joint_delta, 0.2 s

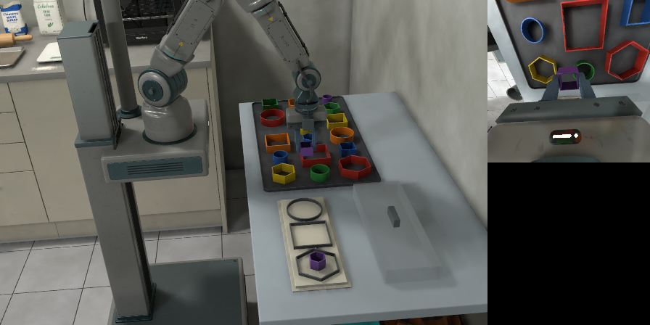R joints 25 29 15 124 -16 29 93, 459 -84 101, 0 0 -100, 100 0 0, 35. Torso joints 551. Base. Camera 254 -1524 949, 1 85 -52, 100 -5 -6

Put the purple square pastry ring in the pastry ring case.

R573508494483502509418497 B500500500
